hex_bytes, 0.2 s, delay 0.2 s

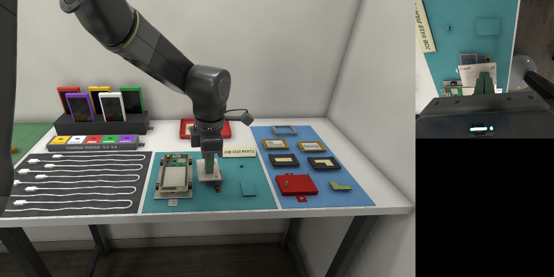R 7 401 490, 0 100 0, 12 0 -99, 0. Base. Camera 472, 0 53 85, 100 -1 0

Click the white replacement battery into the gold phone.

64479A86A7FF803854FFB800800800
